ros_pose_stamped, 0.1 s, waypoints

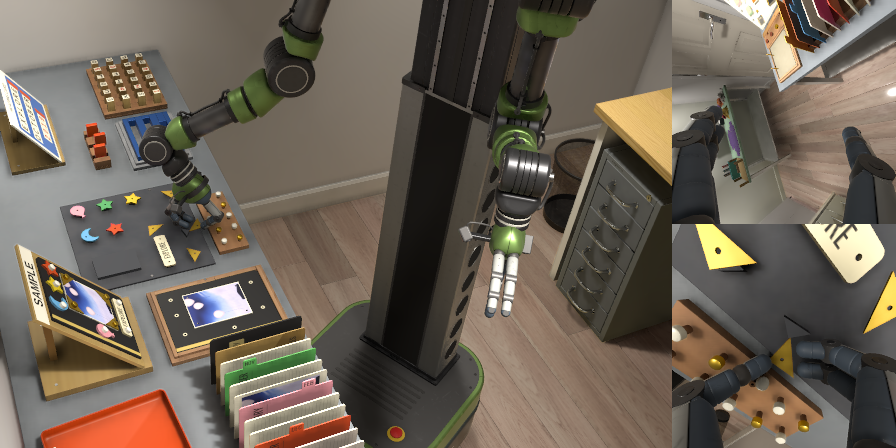R 326 -400 -6, -2 6 -100, 35 -93 -6, 24, tips 0 -21 129, 12 20 130, -12 20 130. L 404 373 340, 69 32 -65, -59 -28 -76, 126, tips 0 75 145, 12 -74 147, -12 -74 147. Base. Camera 1414 688 1434, -62 -40 -68, -60 80 8
right_pose: {position: {x: 0.3258, y: -0.4005, z: -0.0062}, orientation: {x: -0.983, y: -0.180, z: 0.005, w: 0.029}}
right_gripper: {position: 0.0240}
right_thumb: {thumb_x: 0.0000, thumb_y: -0.0212, thumb_z: 0.1293}
right_index: {index_x: 0.0115, index_y: 0.0200, index_z: 0.1300}
right_middle: {middle_x: -0.0115, middle_y: 0.0199, middle_z: 0.1300}
left_pose: {position: {x: 0.4043, y: 0.3734, z: 0.3403}, orientation: {x: -0.766, y: 0.488, z: -0.226, w: 0.352}}
left_gripper: {position: 0.1261}
left_thumb: {thumb_x: 0.0000, thumb_y: 0.0752, thumb_z: 0.1454}
left_index: {index_x: 0.0115, index_y: -0.0741, index_z: 0.1465}
left_middle: {middle_x: -0.0115, middle_y: -0.0741, middle_z: 0.1465}
base: {forward: 0.0000, left: 0.0000, turn_left: 0.000}

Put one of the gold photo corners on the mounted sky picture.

right_pose: {position: {x: 0.3245, y: -0.3990, z: -0.0081}, orientation: {x: -0.982, y: -0.186, z: 0.006, w: 0.032}}
right_gripper: {position: 0.0151}
right_thumb: {thumb_x: 0.0000, thumb_y: -0.0161, thumb_z: 0.1294}
right_index: {index_x: 0.0115, index_y: 0.0160, index_z: 0.1310}
right_middle: {middle_x: -0.0115, middle_y: 0.0159, middle_z: 0.1310}
left_pose: {position: {x: 0.4043, y: 0.3734, z: 0.3411}, orientation: {x: -0.767, y: 0.491, z: -0.222, w: 0.350}}
base: {forward: -0.0007, left: -0.0001, turn_left: 0.000}
